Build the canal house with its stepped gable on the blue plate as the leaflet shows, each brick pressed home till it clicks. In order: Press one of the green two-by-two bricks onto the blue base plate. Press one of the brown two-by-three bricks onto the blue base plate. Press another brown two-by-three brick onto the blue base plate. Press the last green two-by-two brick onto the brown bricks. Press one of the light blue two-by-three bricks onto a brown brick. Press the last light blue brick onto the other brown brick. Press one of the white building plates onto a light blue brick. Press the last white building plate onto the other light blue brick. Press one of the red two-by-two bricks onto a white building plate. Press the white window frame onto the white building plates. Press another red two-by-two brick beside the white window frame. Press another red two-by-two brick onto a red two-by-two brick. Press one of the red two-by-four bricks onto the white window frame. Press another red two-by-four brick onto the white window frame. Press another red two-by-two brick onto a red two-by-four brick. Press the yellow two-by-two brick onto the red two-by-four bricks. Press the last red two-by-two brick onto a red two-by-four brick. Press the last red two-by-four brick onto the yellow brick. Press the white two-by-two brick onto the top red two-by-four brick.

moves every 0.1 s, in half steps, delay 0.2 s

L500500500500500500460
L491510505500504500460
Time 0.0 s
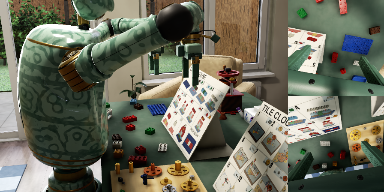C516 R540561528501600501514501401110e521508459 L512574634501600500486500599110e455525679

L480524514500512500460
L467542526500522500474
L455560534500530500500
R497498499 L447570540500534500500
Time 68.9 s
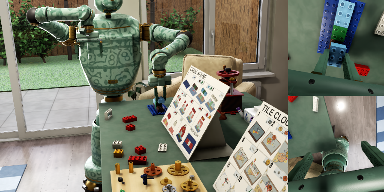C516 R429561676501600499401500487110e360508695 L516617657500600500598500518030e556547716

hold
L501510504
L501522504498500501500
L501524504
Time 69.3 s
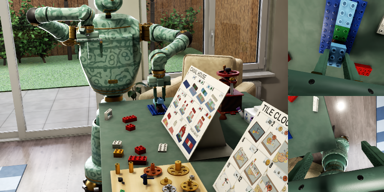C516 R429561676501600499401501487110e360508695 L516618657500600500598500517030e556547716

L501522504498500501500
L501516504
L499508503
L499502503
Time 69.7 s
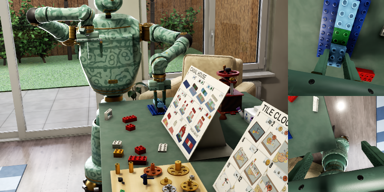C516 R429561676501600500401501487110e360508695 L517623658499600499598501518030e556550717

hold
L500500500
hold
L501500502
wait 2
L499500503
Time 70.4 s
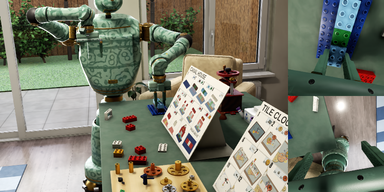C516 R429561676501600499401501487110e360508695 L517624658499600499598501518030e556550717

hold
L498500501
hold
L500500500
L500504500
L501510502
L501516502
L501522502
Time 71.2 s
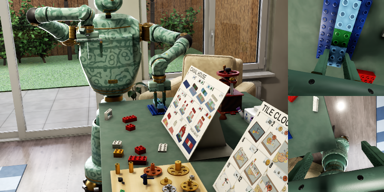C516 R429561676501600499401501487110e360508695 L517624658499600499598501518030e556551717

L501522502
L501516502
L501504502
L501494502
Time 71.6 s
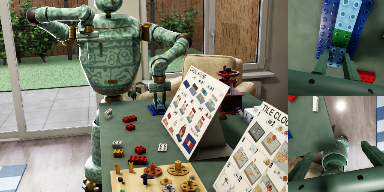C516 R429561676501600499401501487110e360508695 L517625658499600498598501518030e556551717

L501490502
hold
hold
hold
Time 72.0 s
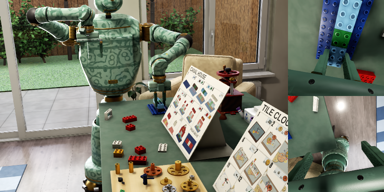C516 R429561676501600499401501487110e360508695 L517624658499600499598501518030e557551717

L500504500
L500506500500500500518
hold
hold
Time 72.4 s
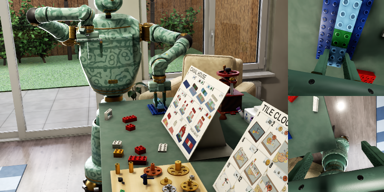C516 R429561676501600499401501487110e360508695 L517625658499600499598501518032e556551717

hold
L499496503
L499476503
L503458503500502500500
L517456511501510502500
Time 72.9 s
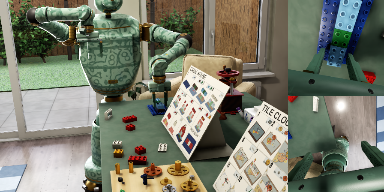C516 R429561676501600500401501487110e360508695 L517624658499600499598501518048e557550717

L534466521501518502500
L556474534500526500500
L570478544502532499500
L578482547502534499500
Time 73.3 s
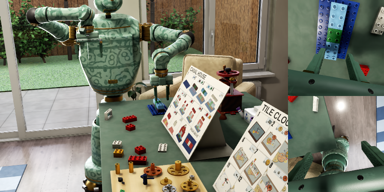C516 R429561676501600500401501487110e360508695 L522615661499600499600502508048e564546723

L579486549502534499500
L579490551502534499500
L581488550502536499500
L581488550502534499500
